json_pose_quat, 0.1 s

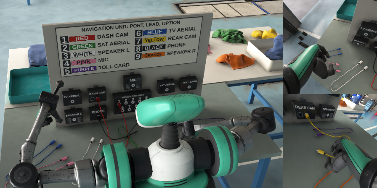R 453 -224 32, 26 22 -94, 66 -75 1, 11, tips 18 28 107, 18 66 108, 7 44 74, -10 40 66, -21 39 59. L 459 396 247, 11 -41 -91, -61 -74 26, 12, tips 17 -28 107, 17 -66 108, 6 -44 75, -10 -40 66, -22 -39 59. Base. Camera -829 367 1272, 79 -23 -57, -25 -97 3
{"right": {"position": [0.453, -0.224, 0.032], "rotation": [0.056, -0.922, -0.348, -0.163], "gripper": 0.011, "thumb": [0.018, 0.028, 0.107], "index": [0.018, 0.066, 0.108], "middle": [0.007, 0.044, 0.074], "ring": [-0.010, 0.040, 0.066], "little": [-0.021, 0.039, 0.059]}, "left": {"position": [0.459, 0.396, 0.247], "rotation": [0.180, 0.927, -0.309, 0.118], "gripper": 0.012, "thumb": [0.017, -0.028, 0.107], "index": [0.017, -0.066, 0.108], "middle": [0.006, -0.044, 0.075], "ring": [-0.010, -0.040, 0.066], "little": [-0.022, -0.039, 0.059]}, "base": [0.000, 0.000, 0.000]}

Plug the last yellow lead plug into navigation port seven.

{"right": {"position": [0.472, -0.214, 0.019], "rotation": [0.062, -0.920, -0.342, -0.180], "middle": [0.007, 0.044, 0.073], "little": [-0.021, 0.039, 0.058]}, "left": {"position": [0.459, 0.397, 0.247], "thumb": [0.017, -0.028, 0.106], "index": [0.017, -0.067, 0.107], "middle": [0.006, -0.043, 0.075], "ring": [-0.010, -0.041, 0.066], "little": [-0.021, -0.039, 0.059]}}
